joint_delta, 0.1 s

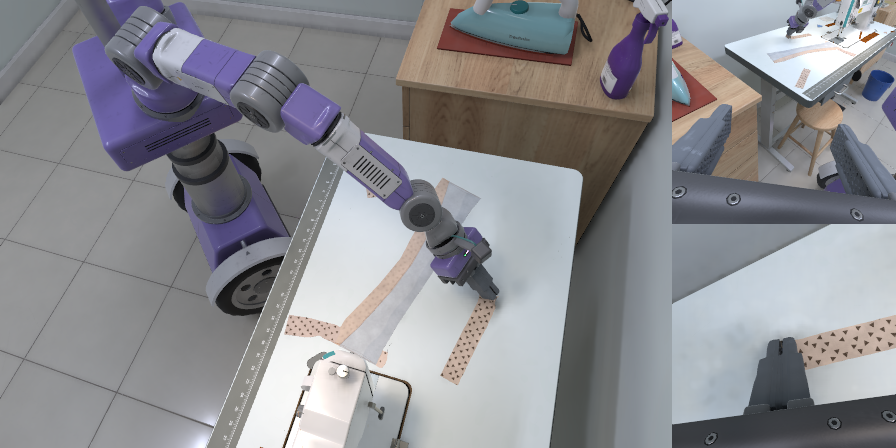R joints 60 57 0 57 125 -10 49, 387 -794 39, 30 -60 -74, -89 -45 0, 2. L joints 8 36 -6 92 50 78 46, 478 86 285, -7 -93 -36, -99 11 -7, 94. Torso joints 203. Camera 73 -1050 935, 13 50 -86, 89 -44 -12

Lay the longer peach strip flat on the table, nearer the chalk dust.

R483530479475497504523498
